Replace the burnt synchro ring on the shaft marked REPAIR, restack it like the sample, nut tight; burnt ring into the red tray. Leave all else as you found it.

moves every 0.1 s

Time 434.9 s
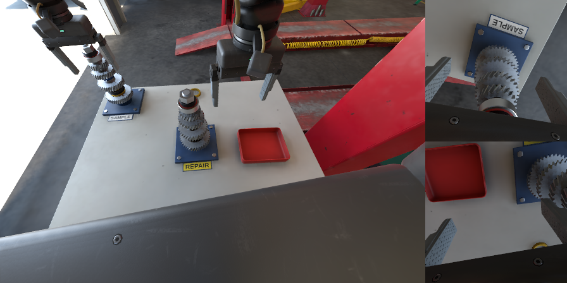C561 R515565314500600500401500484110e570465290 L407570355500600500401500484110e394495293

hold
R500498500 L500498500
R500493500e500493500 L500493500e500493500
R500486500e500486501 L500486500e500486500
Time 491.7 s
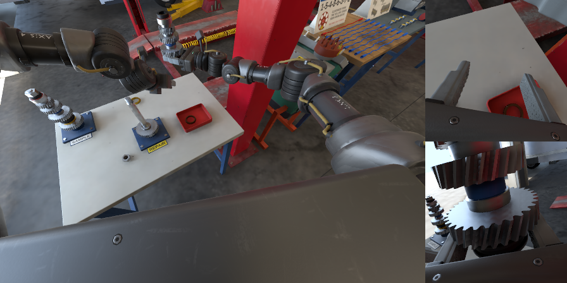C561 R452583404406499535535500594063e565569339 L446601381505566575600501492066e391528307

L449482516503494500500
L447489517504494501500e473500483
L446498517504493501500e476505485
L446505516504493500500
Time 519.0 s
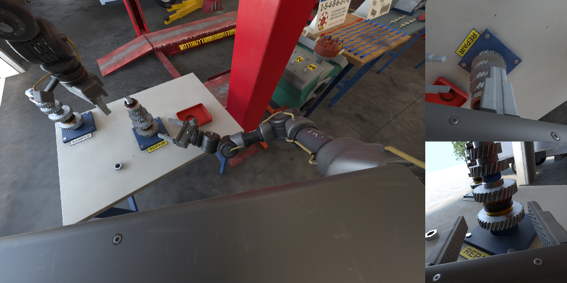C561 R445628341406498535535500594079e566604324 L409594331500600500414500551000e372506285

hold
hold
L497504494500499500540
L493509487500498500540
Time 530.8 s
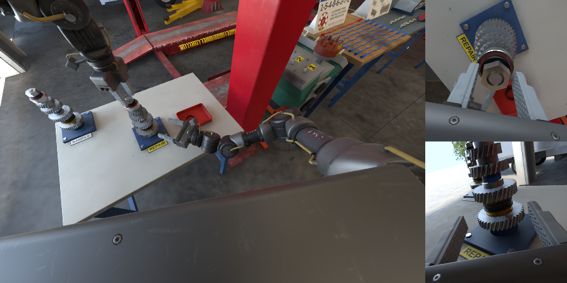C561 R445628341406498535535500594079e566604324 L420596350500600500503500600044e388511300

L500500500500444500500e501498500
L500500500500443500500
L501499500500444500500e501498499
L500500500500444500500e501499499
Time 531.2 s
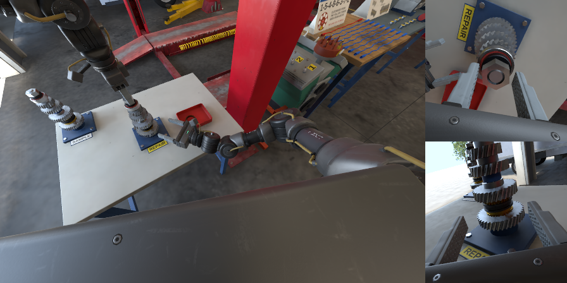C561 R445629341406498535535500594079e566604324 L420596350500600500430500571044e388511300

L500500499500444500500e501497499
L500499499500444500500e500499500
L500499500500443500500
L500500500500447500500
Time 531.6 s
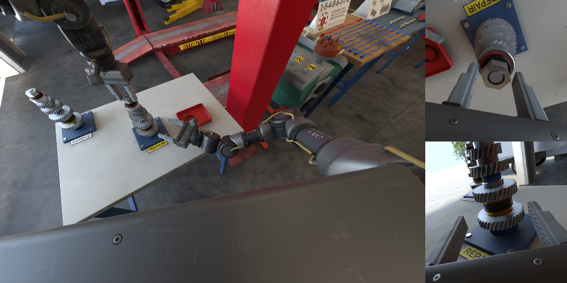C561 R445628341406498535535500594079e566604324 L420596350500600500400500498044e388511300

L500500500500467499500e497504500
L500500500500487500500
hold
L501500500500500500460
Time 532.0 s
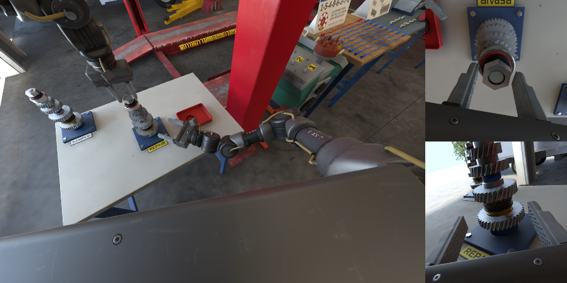C561 R445628341406498535535500594079e566604324 L420596350500600500405500469044e388512300

L500500500500500500460
L500500500500500500460
hold
L501499500500500500468
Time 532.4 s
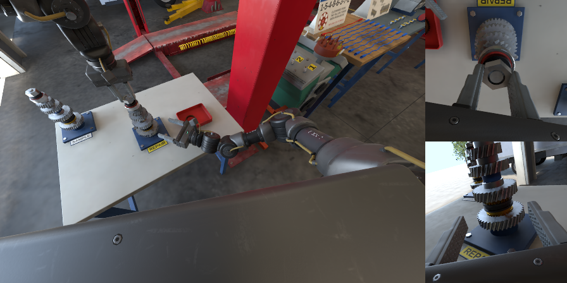C561 R445628341406498535535500594079e566604324 L420596350500600500405500469031e388512300

hold
hold
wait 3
L501499500500523500500
L501500500500545500500
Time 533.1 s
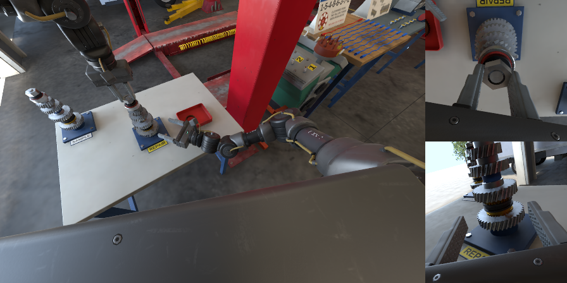C561 R445628341406498535535500594079e566604324 L420596350500600500402500479031e388512300

L500500499500556500500e503490497
L500500499500556500500
L500500499500556500500
L500500500500557500500e506490497
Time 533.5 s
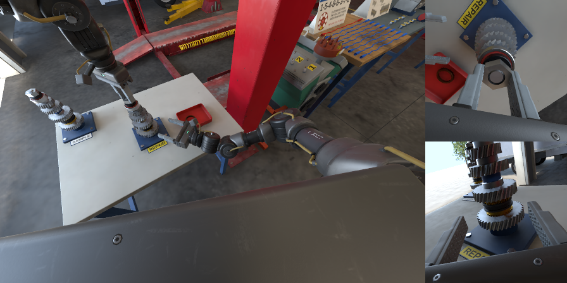C561 R445629341406498535535500594079e566604324 L420596350500600500417500556031e389508299

L500500500500557500500e504493498
L499500500500557500500
L499500500500556500500e500498499
L499500500500555500500e499502500
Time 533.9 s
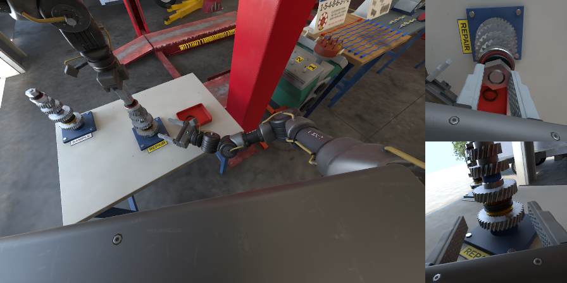C561 R445628341406497535535500594079e566604324 L420596350500600500483500599031e390506299

L499500501500556500500
L499500501500556500500e499502501
L499500501500557500500
L499500501500556500500e499501500
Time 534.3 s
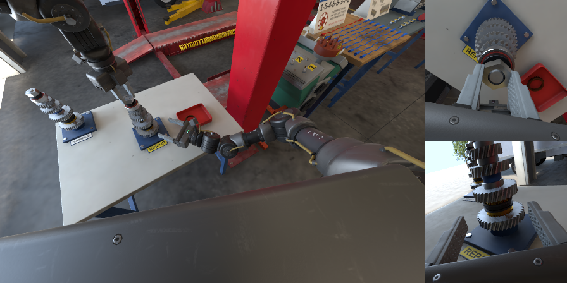C561 R445628341406497535535500594079e566604325 L420596350500600500559500580031e390506299

L499500502500556500500
L499500502500556500500e499503501
L499500502500556500500
L500500502500556500500e500500500
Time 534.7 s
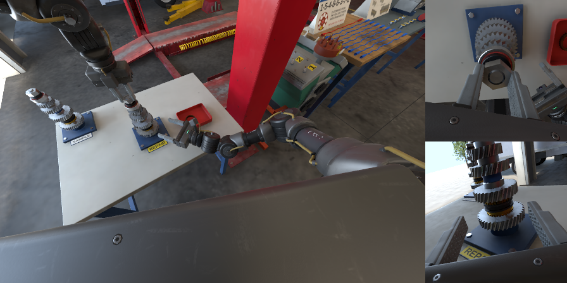C561 R445628341406498535535500594079e566604325 L420596350500600500599500513031e390506299

L500500502500556500500
L500500502500556500500e501499500
L500500502500556500500e499502501
L501500502500557500500
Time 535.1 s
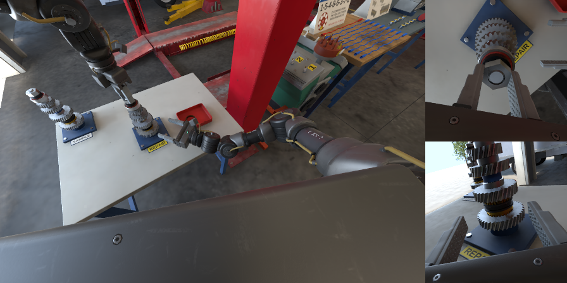C561 R445628341406498535535500594079e566604324 L420597350500600500578500438031e390506299

L501500502500556500500e499502500
L501500502500557500500
L501500502500556500500e499502500
L501500501500553500513
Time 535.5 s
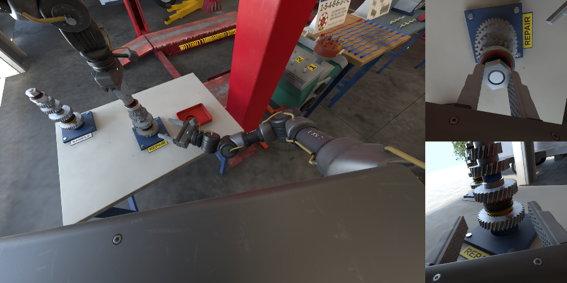C561 R445628341406498535535500594079e566604325 L420596350500600500509500400031e390506299

L502500501500534500500
hold
hold
L500499500500496500500
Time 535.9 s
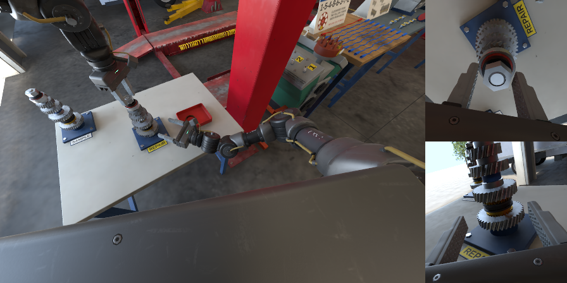C561 R445628341406498535535500594079e566604324 L420596350500600500479500402044e391506299

L499499500500478500500
L499500500500457500500
L500501500500446500500
L500500500500444500500
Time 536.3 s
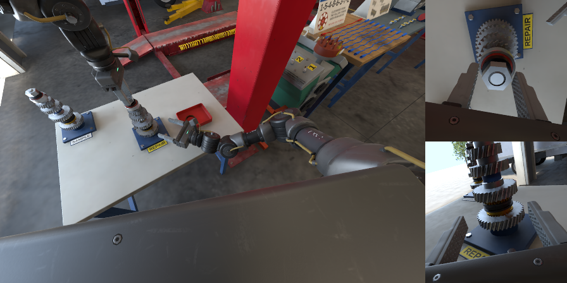C561 R445628341406498535535500594079e566604324 L420596350500600500529500404044e389509300

L500499500500444500500
L500500499500444500500e498502500
L501500499500444500500
L501500499500444500500e501497499
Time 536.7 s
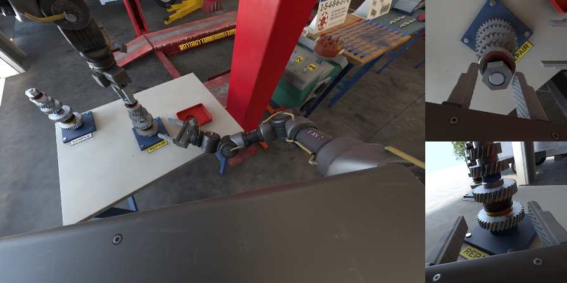C561 R445628341406498535535500594079e566604324 L420596350500600500589500454044e388511300

L501500500500444500500
L500500500500443500500e500500500
L500500500500443500500e501497499
L500500500500444500500
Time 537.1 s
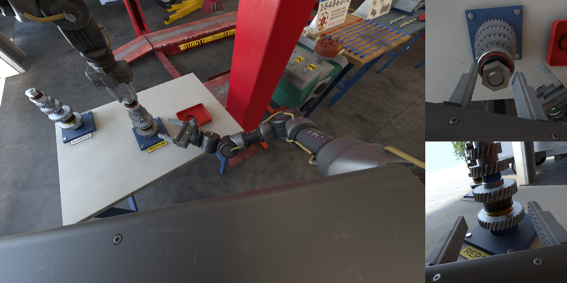C561 R445628341406498535535500594079e566604324 L420597350500600500594500533044e388510300

L500499500500444501500e500501500
L500500500500444501500e500500500
L500500500500444500500e500500500
L500500500500444500500e500499500
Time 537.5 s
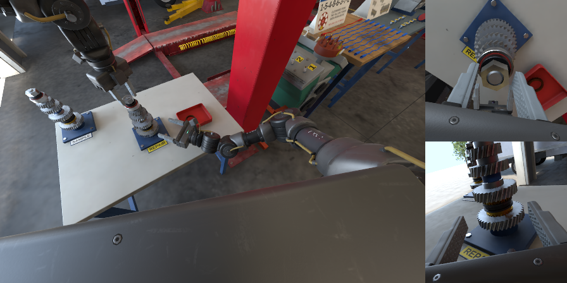C561 R445628341406498535535500594079e566604324 L420596350500600500542500591044e388511300

L500500500500444500500
L500499500500444500500e501498499
L500500499500444500500
L500499499500443500500e501497499
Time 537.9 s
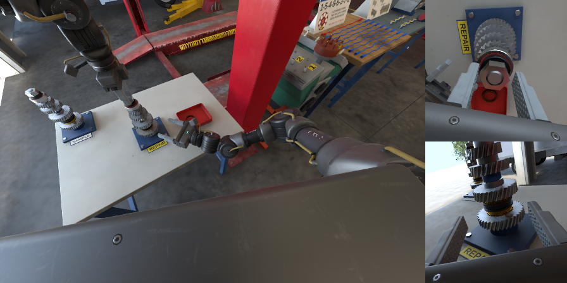C561 R445628341406498535535500594079e566604324 L420596350500600500464500593044e388511300

L501500500500443500500e501498500
L500500500500444500500
L500500500500444500500e500500500
L499500500500444500500
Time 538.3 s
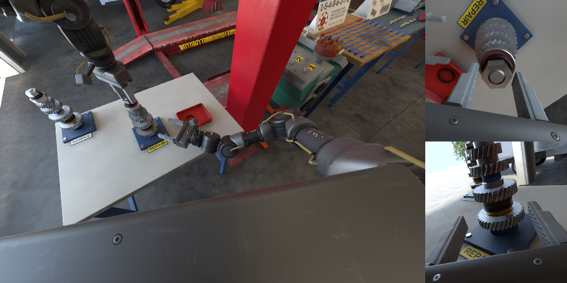C561 R445628341406498535535500594079e566604324 L420596350500600500408500538044e388511300

L500500500500444500500e498503500
L501500500500447500500
L500500500500466500500
hold
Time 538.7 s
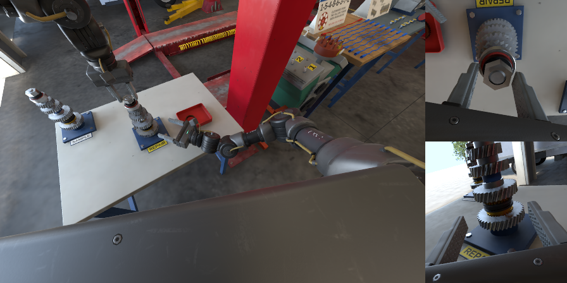C561 R445628341406498535535500594079e566604324 L420596350500600500404500471044e387513301

hold
L500499499500500500460
L500499499500500500460
L500500500500500500460
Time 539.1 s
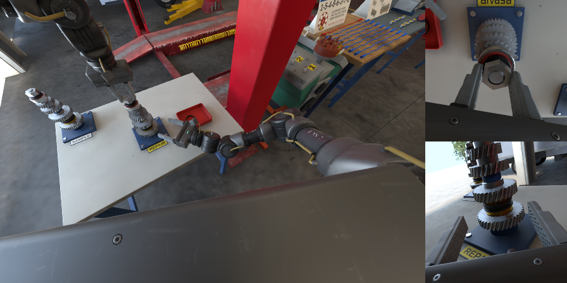C561 R445628341406498535535500594079e566604324 L420596350500600500405500469032e387513301

hold
hold
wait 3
L500500500500523500500
L500500500500545500500e503492498
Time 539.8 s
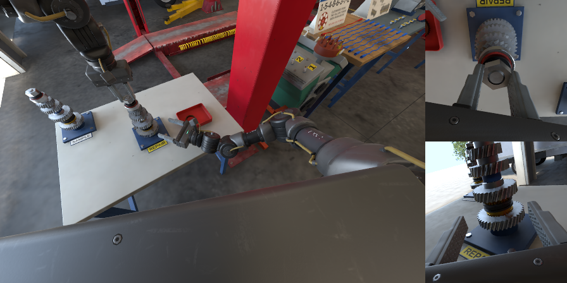C561 R445628341406498535535500594079e566604324 L420596350500600500402500479031e387513301

L500500500500556500500
L500500500500556500500e505489497
L500500500500556500500
L500500500500556500500
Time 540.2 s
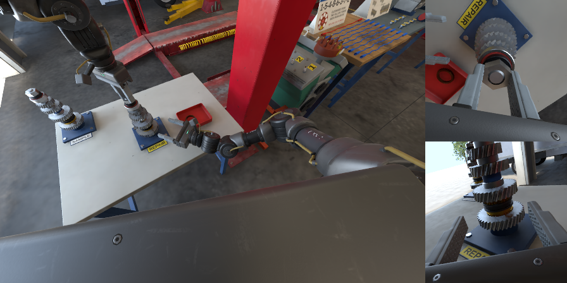C561 R445628341406497535535500594079e566604324 L420596350500600500417500556031e389508299

L500500500500556500500e506490498
L500500500500556500500e503495499
L500500500500556500500
L499500501500556500500e499502501
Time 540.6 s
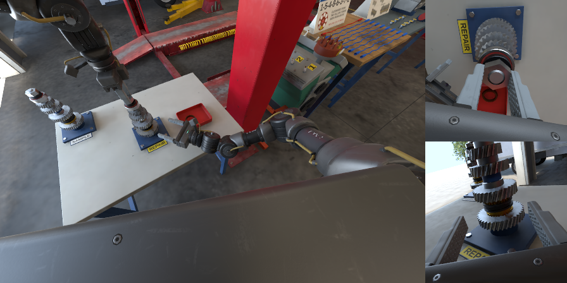C561 R445628341406498535535500594079e566604324 L420596350500600500483500599031e390506299

L499500501500556500500
L499500501500556500500e500501501
L499500501500556500500
L499500501500557500500e501499500
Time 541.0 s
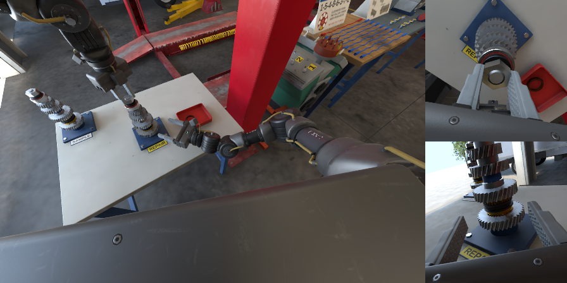C561 R445628341406497535535500594079e566604324 L420597350500600500559500581031e390506299

L499500501500557500500e500502501
L500500501500556500500
L500500501500556500500e500502501
L500500502500556500500
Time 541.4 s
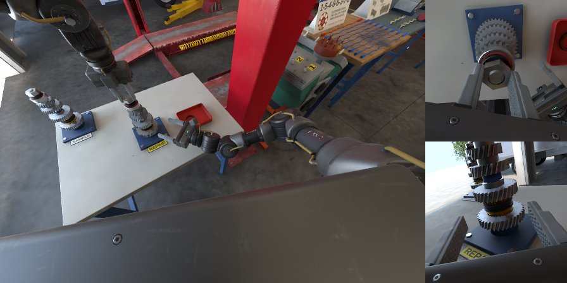C561 R445628341406498535535500594079e566604325 L420596350500600500599500513031e390506299

L500500502500556500500e500502501
L500500502500556500500
L500500502500557500500e501500501
L500500501500556500500
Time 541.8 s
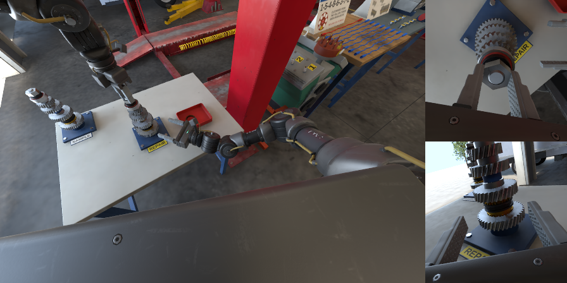C561 R445628341406498535535500594079e566604325 L420597350500600500578500438031e390506299

L501500501500556500500e499502501
L501500501500556500500
L501500501500557500500e500500500
L501500501500552500513e499503501
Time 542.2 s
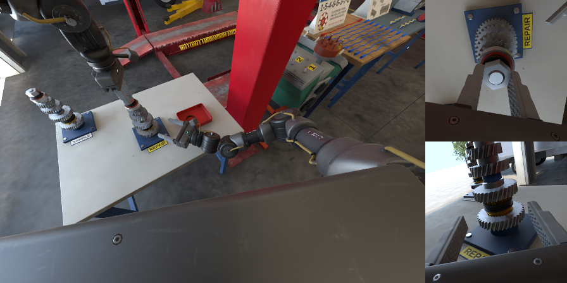C561 R445628341406498535535500594079e566604324 L420597350500600500509500400031e391506299

L501500501500534500500
L501500501500514500500
L500500500
L500500499500496500500
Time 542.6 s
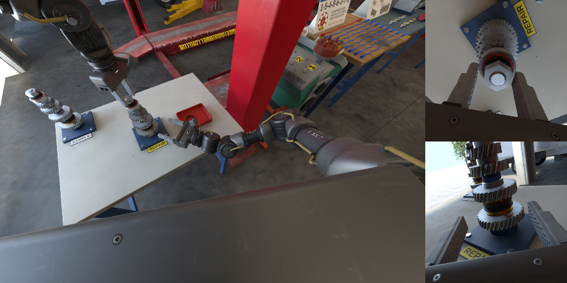C561 R445628341406498535535500594079e566604324 L420597350500600500479500402044e390507299

L500500499500477500500
L500500500500457500500
L500500500500447500500
L500500500500444500500
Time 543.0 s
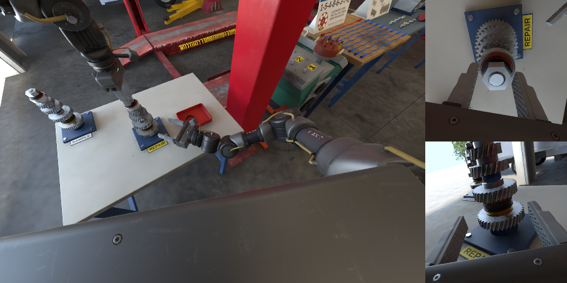C561 R445628341406498535535500594079e566604324 L420597350500600500528500404044e388510300

L500500500500443500500e498504501
L500500500500444500500e501499500
L500500499500444500500
L500500499500443500500e500500500
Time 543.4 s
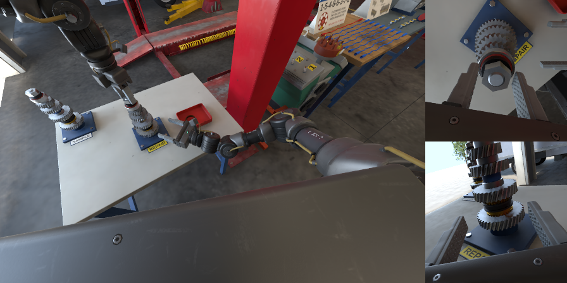C561 R445628341406498535535500594079e566604324 L420597350500600500589500455044e387511300

L500500500500444500500
L500499500500444501500e501499500
L500500500500443500500e501499500
L500500500500444500500
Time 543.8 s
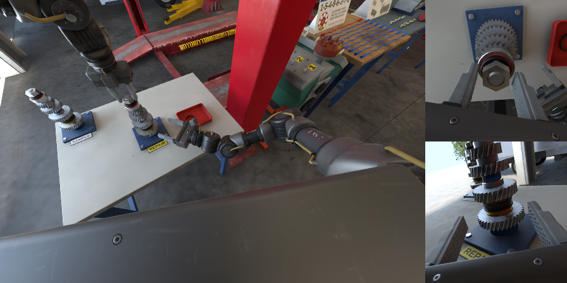C561 R445628341406498535535500594079e566604324 L420597350500600500594500533044e388511300

L501500500500444500500e501499500
L500500500500444500500
L500499500500444500500e502497500
L500500500500444500500
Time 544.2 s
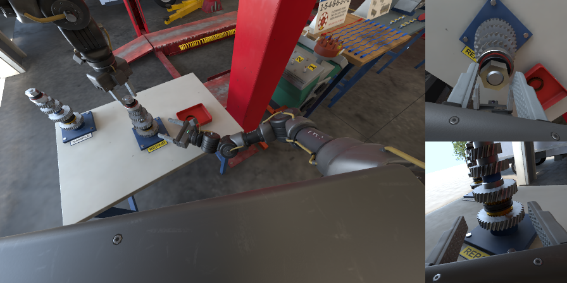C561 R445628341406498535535500594079e566604324 L420597350500600500542500591044e388511300

L500500499500443500500e502497500
L500500499500444500500e501498500
L500499500500444500500
L500500500500444500500e500500500
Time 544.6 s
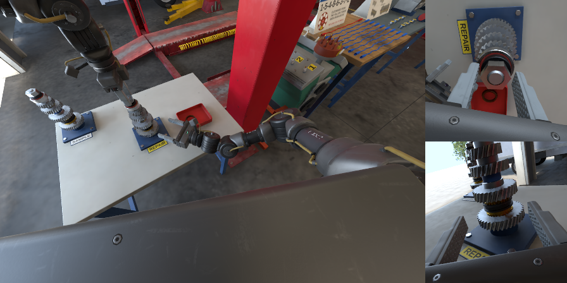C561 R445628341406498535535500594079e566604324 L420597350500600500464500593044e387511300

L500500500500444500500
L500499500500444500500e502498500
L501500500500443500500e501499500
L500500500500444500500
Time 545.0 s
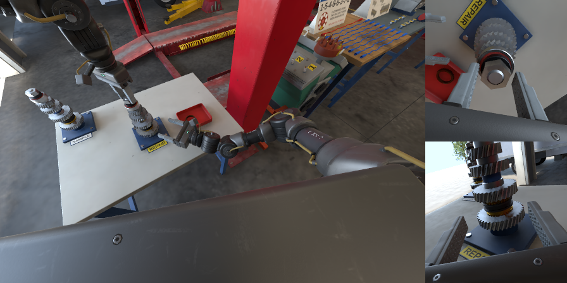C561 R445628341406498535535500594079e566604324 L420597350500600500408500539044e388511300

L500500500500443500500e499502500
L499500500500447500500e500499499
L500499500500466500500
hold
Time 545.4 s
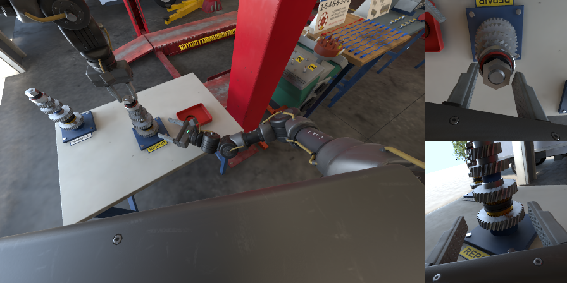C561 R445628341406498535535500594079e566604324 L420596350500600500404500471044e388511300

hold
L500501499500500500460
L500501499500500500460
L500500500500500500460
